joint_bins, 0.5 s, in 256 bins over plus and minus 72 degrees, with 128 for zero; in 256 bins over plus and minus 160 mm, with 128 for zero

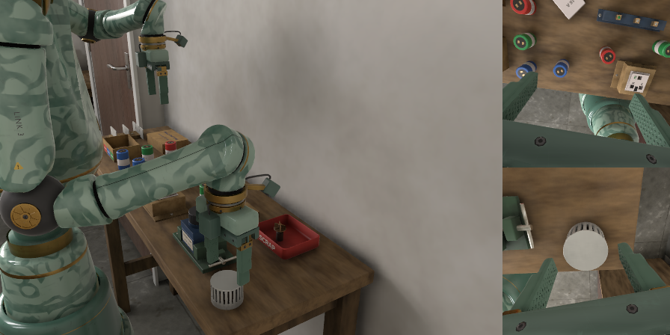R joints -6 2 17 116 132 138 98, 287 -340 71, 0 0 -100, 25 -97 0, 74. L joints 57 52 -64 131 115 -126 117, 333 207 255, 1 0 -100, 0 -100 0, 110. Torso joints 451. Camera 47 -897 510, 42 82 -39, 89 -46 0

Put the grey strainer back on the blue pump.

130 117 136 115 134 105 131 171 128 128 128 128 128 128 128 255 128
